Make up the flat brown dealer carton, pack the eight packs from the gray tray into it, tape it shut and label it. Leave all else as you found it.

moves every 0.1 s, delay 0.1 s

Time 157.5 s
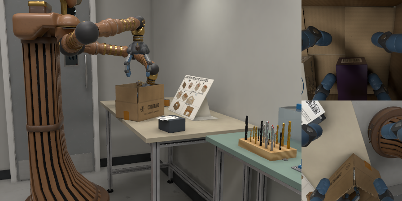C509 R482537710500600500429500570132t500424679i575500679m500576679r425500679e425484625 L490605807480597516491482598095t500557678i557500679m500442679r442500679e465510889

L499463501e501479502
L499452501e501473502
L498448500e501473501
L499446501e500474501
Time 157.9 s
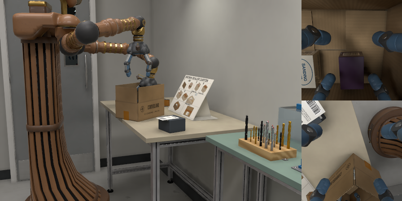C509 R482537710500600500429500570132t500424679i575500679m500576679r425500679e425484625 L490591807481597516491482598097t500558678i559500679m500442679r441500679e465502891

Re504503501 L499445501e498472501
L499445503e498470501
L499448506501499501500e497473501
L501452512501496500500e495474504
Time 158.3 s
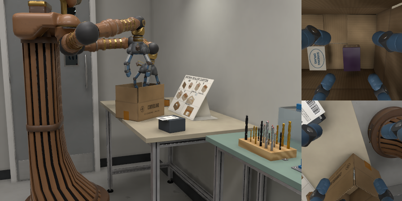C509 R482538710500600500429500570132t500424679i575500679m500576679r425500679e426485625 L490568807481597516491482598097t500558678i559500679m500442679r441500679e464489892

L501459520502494500500e492478510
L502469531503491500500e488479516
L504479540503489499500e482468520
L505488549504487499500e479472524
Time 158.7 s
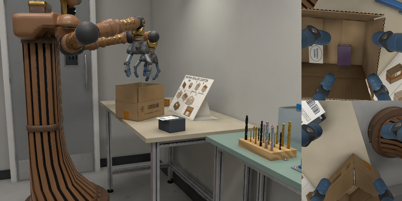C509 R482537710500600500429500570132t500424679i575500679m500576679r425500679e426484625 L491549816480597516482480596097t500558678i559500679m500442679r441500679e459477898

L505494553504486498500e478484527
L506500555504486498500e479494527
L506503555504486498500e479496526
L506506554505486498500
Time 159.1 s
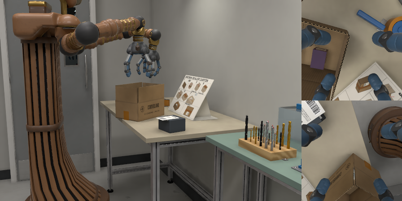C509 R482537710500600500429500570132t500424679i575500679m500576679r425500679e426485625 L494547838479596518462475589097t500558678i559500679m500442679r441500679e449468911

L505508554505486497500
L505511553504486497500e482504521
L505514553505486497500e483503518
L505517552505486497500e485505516
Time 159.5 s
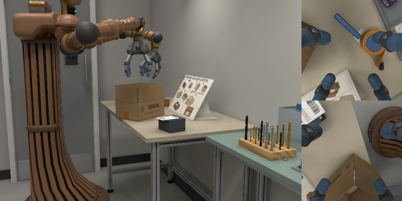C509 R482537710500600500429500570132t500424679i575500679m500576679r425500679e425485625 L497550862479596519443472577097t500558678i559500679m500442679r441500679e439469922

L506518552505486497500e486507515
L505518552505486497500e487507514
L505518552504486497500e487507513
L505518551504486497500
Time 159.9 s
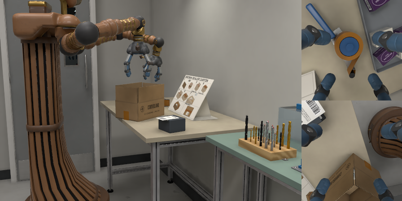C509 R482537710500600500429500570132t500424679i575500679m500576679r425500679e425485625 L500559885478595521426470560097t500558678i559500679m500442679r441500679e432471929

L505518552505486497500
L506518551505487496500e493510508
L505518551505487496500e494510507
L505520549505486496500e496513506
